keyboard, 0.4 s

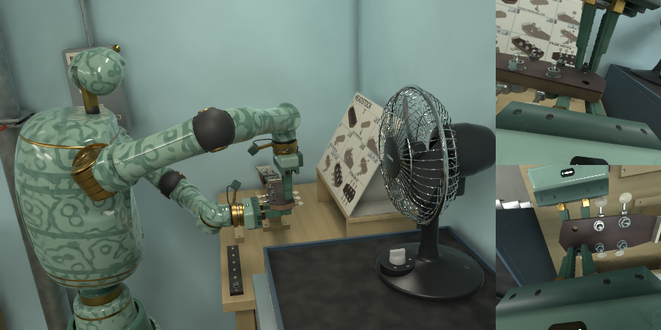R 64 517 1200, 0 100 -1, -16 1 99, 12. L 57 563 1202, 100 -1 8, 8 0 -100, 23. Base. Camera 735, -3 33 94, 100 9 0

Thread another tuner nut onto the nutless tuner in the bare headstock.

R> e44 x12 L> x23
